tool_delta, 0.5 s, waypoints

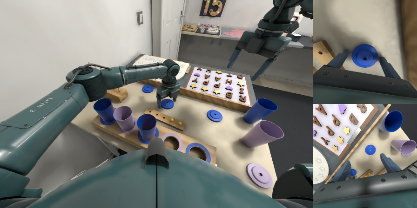R 328 212 363, 0 100 1, 50 0 -87, 88. L 61 433 399, 1 100 -1, 86 -1 51, 94. Base. Head 0 48. Camera 1296, 0 74 67, 100 0 0

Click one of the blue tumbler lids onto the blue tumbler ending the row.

R500500500 L500500501500500500475 B500500500 E501500
